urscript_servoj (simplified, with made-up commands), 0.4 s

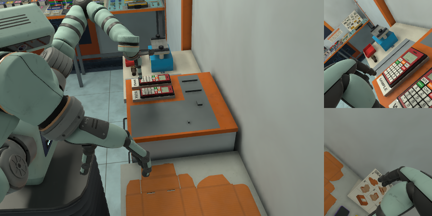R joints 27 116 28 102 149 -114 67, 364 -375 1307, 0 0 -100, 100 0 0, 81, tips 13 -10 103, 18 89 104, 3 90 105. L joints 135 98 -126 136 -145 129 -75, 355 396 1050, 11 1 -99, 10 -100 0, 60, tips 13 10 103, 13 -89 104, 5 -36 62. Torso joints 241. Base. Camera 448 -695 1666, 0 80 -60, 100 -2 -4
right: servoj([0.4711, 2.0250, 0.4857, 1.7790, 2.6066, -1.9933, 1.1649])
right: rq_move(0)
right: set_thumb([0.013, -0.010, 0.103])
right: set_index([0.018, 0.089, 0.104])
right: set_middle([0.003, 0.090, 0.105])
left: servoj([2.3596, 1.7156, -2.2022, 2.3702, -2.5283, 2.2543, -1.3063])
left: rq_move(64)
left: set_thumb([0.013, 0.010, 0.103])
left: set_index([0.013, -0.089, 0.104])
left: set_middle([0.005, -0.036, 0.062])
set_torso([0.241])
set_base([0.000, 0.000, 0.0000])

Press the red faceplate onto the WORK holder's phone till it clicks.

right: servoj([0.4724, 2.0234, 0.4860, 1.7801, 2.6064, -1.9948, 1.1666])
left: servoj([2.3612, 1.7172, -2.2041, 2.3735, -2.5292, 2.2605, -1.3094])
left: rq_move(65)
left: set_middle([0.006, -0.036, 0.063])
